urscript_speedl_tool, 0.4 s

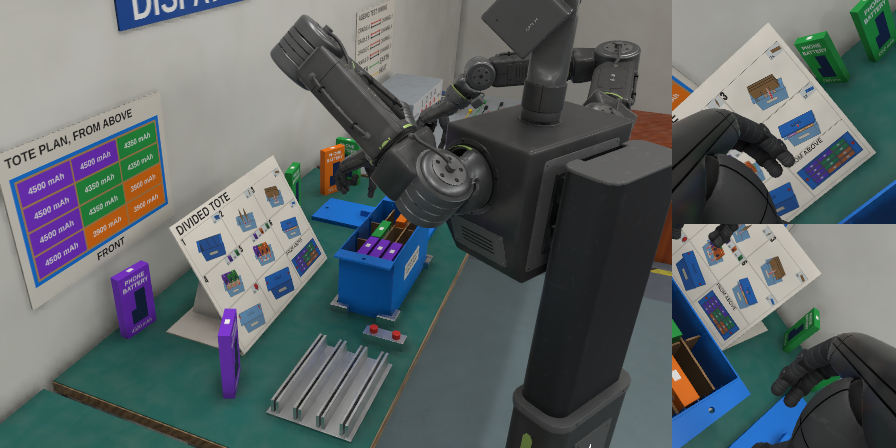R 239 536 1430, -1 100 0, -100 -1 7, 36, tips 12 15 105, 20 64 105, 5 64 106, -8 34 55, -18 32 50. L 57 580 1255, 5 100 5, 90 -2 -43, 47, tips 12 -9 105, 20 -69 106, 6 -69 106, -9 -34 55, -18 -32 49. Base. Camera 839, 1 47 88, 100 -2 0

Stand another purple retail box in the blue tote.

speedl(in_tool([0.000, 0.000, 0.000, 0.00, 0.00, 0.00]), a=5) # right
rq_move(140) # right
set_thumb([0.000, 0.000, 0.000]) # right
set_index([0.000, 0.000, 0.000]) # right
set_middle([0.000, 0.000, 0.000]) # right
set_ring([0.000, 0.000, 0.000]) # right
set_little([0.000, 0.000, 0.000]) # right
speedl(in_tool([-0.122, -0.129, -0.143, 0.00, 0.16, 0.04]), a=5) # left
rq_move(105) # left
set_thumb([0.000, 0.000, 0.000]) # left
set_index([0.000, 0.000, 0.000]) # left
set_middle([0.000, 0.000, 0.000]) # left
set_ring([0.000, 0.000, 0.000]) # left
set_little([-0.001, -0.003, 0.003]) # left
set_base([0.000, 0.000, 0.000])
